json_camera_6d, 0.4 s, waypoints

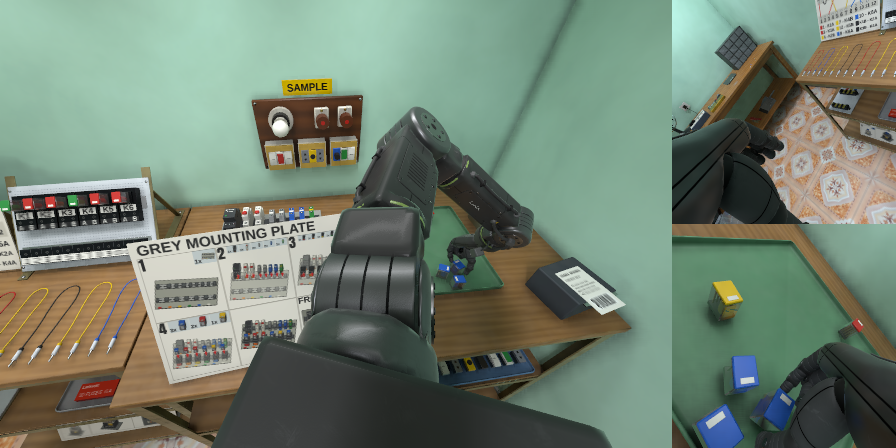R 335 111 711, 7 85 53, -37 -47 80, 26, tips 13 12 104, 13 66 105, 5 36 62, -8 34 56, -18 33 49. L -507 325 11, 0 73 68, 97 18 -19, 81, tips 13 10 103, 18 -89 104, 3 -90 105, -11 -90 102, -24 -88 86. Base. Head -75 43. Camera 1406, 0 -73 -68
{"right": {"position": [0.335, 0.111, 0.711], "rotation": [-0.928, 0.253, -0.274, -0.366, -0.471, 0.803], "gripper": 0.026, "thumb": [0.013, 0.012, 0.104], "index": [0.013, 0.066, 0.105], "middle": [0.005, 0.036, 0.062], "ring": [-0.008, 0.034, 0.056], "little": [-0.018, 0.033, 0.049]}, "left": {"position": [-0.507, 0.325, 0.011], "rotation": [0.259, -0.659, 0.706, 0.966, 0.176, -0.190], "gripper": 0.081, "thumb": [0.013, 0.010, 0.103], "index": [0.018, -0.089, 0.104], "middle": [0.003, -0.090, 0.105], "ring": [-0.011, -0.090, 0.102], "little": [-0.024, -0.088, 0.086]}, "base": [0.000, 0.000, 0.000], "head": [-1.309, 0.751]}

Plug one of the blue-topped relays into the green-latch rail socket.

{"right": {"position": [0.335, 0.112, 0.711], "rotation": [-0.928, 0.253, -0.274, -0.366, -0.470, 0.803], "gripper": 0.017, "thumb": [0.013, 0.019, 0.104], "index": [0.013, 0.059, 0.105], "middle": [0.005, 0.036, 0.063], "ring": [-0.008, 0.034, 0.056], "little": [-0.017, 0.033, 0.049]}, "left": {"position": [-0.507, 0.325, 0.011], "rotation": [0.259, -0.660, 0.705, 0.966, 0.176, -0.190], "gripper": 0.081, "thumb": [0.013, 0.010, 0.103], "index": [0.018, -0.089, 0.104], "middle": [0.003, -0.090, 0.105], "ring": [-0.011, -0.090, 0.102], "little": [-0.024, -0.088, 0.086]}, "base": [0.000, 0.000, 0.000], "head": [-1.309, 0.751]}
